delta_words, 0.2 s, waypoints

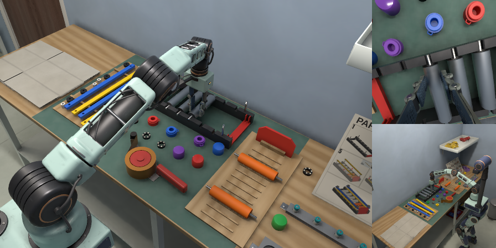R 63 860 958, 0 100 0, -80 0 60, 34. Base. Camera 924, 2 70 71, 100 -2 0

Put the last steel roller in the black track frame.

R down 5 tipaway 0 close 9
